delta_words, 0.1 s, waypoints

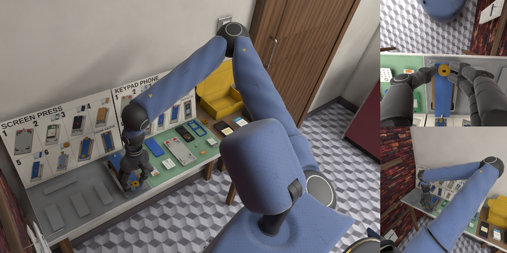R -125 990 710, 0 100 0, -82 0 -57, 25, tips 0 -26 176, 15 22 177, -15 21 177. Base. Camera 1057, 6 69 73, 100 -9 0

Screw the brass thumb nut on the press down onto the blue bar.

R left 2 away 1 ccw 45 open 4t500499500i500502500m500504501 B500500500
